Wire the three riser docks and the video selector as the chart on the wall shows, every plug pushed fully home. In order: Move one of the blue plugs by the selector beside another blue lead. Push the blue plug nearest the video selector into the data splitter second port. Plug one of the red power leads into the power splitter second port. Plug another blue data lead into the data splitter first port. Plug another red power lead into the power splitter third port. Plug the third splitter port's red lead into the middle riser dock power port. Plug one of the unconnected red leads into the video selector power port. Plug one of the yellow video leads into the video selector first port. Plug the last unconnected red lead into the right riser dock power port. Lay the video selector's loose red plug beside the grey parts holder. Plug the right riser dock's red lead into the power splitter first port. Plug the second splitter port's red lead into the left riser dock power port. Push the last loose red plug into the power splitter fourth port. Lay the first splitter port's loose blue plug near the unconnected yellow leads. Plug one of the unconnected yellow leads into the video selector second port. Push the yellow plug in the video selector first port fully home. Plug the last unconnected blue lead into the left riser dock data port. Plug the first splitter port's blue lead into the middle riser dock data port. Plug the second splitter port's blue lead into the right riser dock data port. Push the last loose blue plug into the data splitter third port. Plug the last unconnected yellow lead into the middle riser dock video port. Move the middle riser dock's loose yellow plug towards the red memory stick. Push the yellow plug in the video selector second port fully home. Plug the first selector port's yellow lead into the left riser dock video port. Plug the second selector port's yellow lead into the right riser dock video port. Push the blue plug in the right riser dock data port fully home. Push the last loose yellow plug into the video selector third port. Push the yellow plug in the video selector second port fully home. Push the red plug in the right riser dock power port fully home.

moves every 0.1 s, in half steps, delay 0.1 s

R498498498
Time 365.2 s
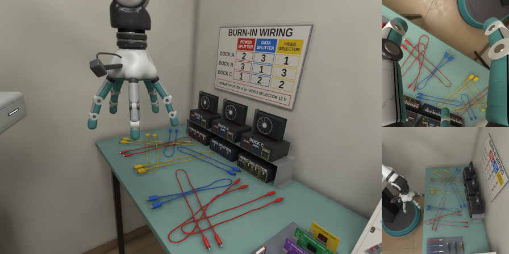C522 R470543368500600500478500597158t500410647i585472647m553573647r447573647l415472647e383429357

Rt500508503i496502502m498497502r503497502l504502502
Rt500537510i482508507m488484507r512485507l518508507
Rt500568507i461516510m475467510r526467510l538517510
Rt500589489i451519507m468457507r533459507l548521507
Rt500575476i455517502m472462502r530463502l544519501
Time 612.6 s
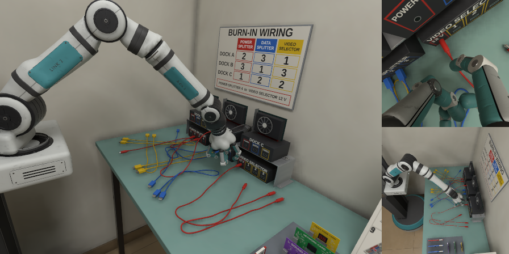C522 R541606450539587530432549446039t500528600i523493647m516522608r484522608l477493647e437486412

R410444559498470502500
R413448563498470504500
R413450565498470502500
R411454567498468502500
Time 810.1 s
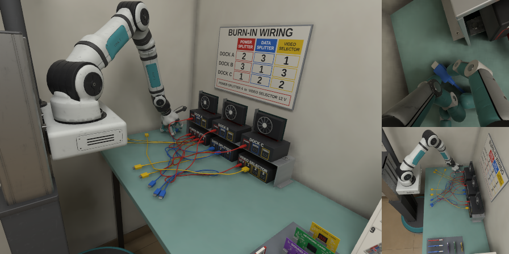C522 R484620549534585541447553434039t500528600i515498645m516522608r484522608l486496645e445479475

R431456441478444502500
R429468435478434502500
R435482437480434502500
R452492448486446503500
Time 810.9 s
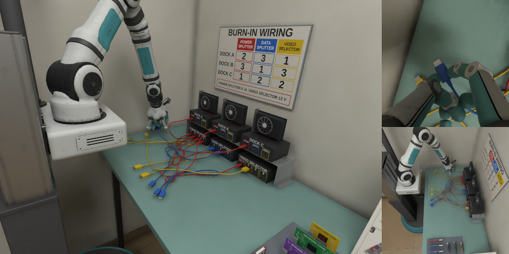C522 R462612529502594535509535407039t500528600i514499645m516522608r484522608l486494645e441464461

R465498443496444506500
R465498441499442508500
R467500440503442508500
R471502440507444509500
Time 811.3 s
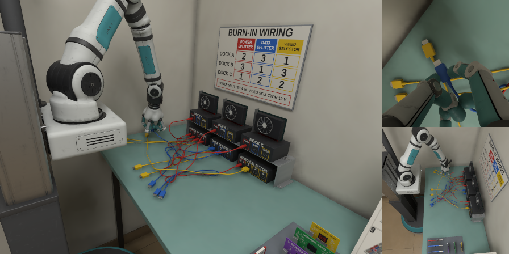C522 R454612516483593532546536419039t500528600i514499645m516522608r484522608l486494645e444462457

R473502438509446511500
R475502438513450513500
R477504436513450513500
R479504435507446507500
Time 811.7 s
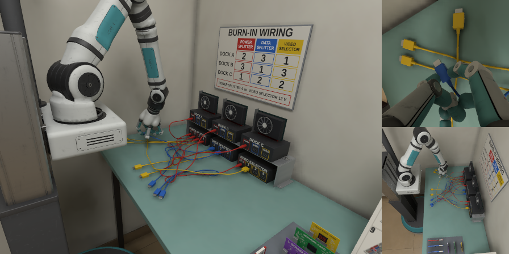C522 R447613503463588529569547446039t500528600i515499645m516522608r484522608l486494645e450463454

R481504435500442502500
R483506433498440500500
R486508431500440502500
R490512429500440502500
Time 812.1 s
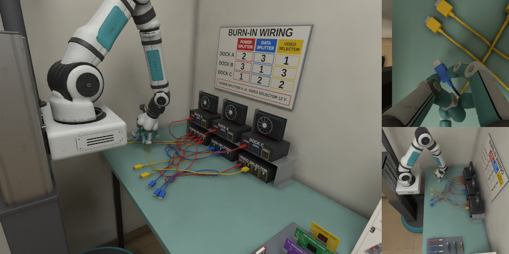C522 R443614488452587511585549482039t500528600i515499645m516522608r484522608l486495645e453464453

R492518428498442502500
R493528432498448506500
R497536440497458510500
R501538456497472512500
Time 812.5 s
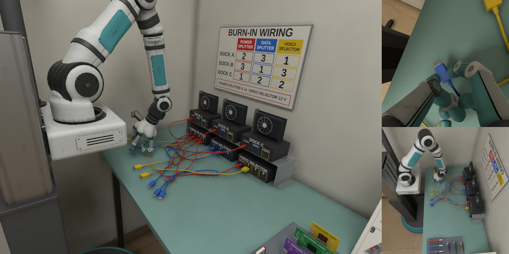C522 R442620473448585491584553515039t500528600i515499645m516522608r484522608l486495645e458469457

R504532472497486510500
R501516486
hold
R498498498500500500500
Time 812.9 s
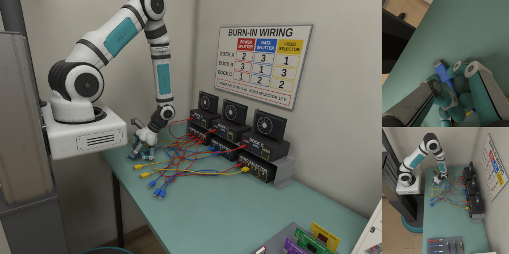C522 R442624470445582487580557519039t500528600i514499645m516522608r484522608l486495645e462474460

hold
R500500498
Ri507498500l493498500
hold
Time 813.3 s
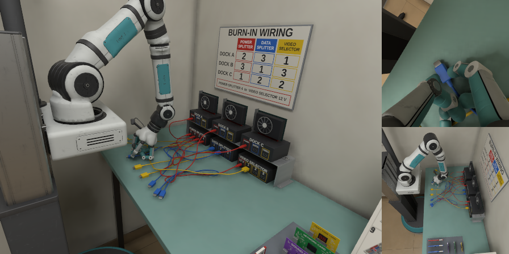C522 R442624470444582487580557519039t500528600i515499644m516522608r484522608l485495645e462474460

Ri508498500l493497500
Ri507497499l493497499
Ri505496501l495499501
Ri502497502l498500501
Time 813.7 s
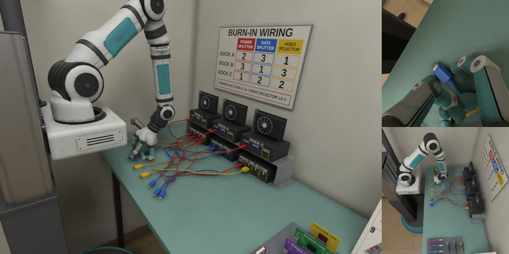C522 R442625470444582487580557519039t500528600i524495644m516522608r484522608l477492645e462474460

Ri500498502l500501502
hold
Ri499499501
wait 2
R504470496500498500500i499500500
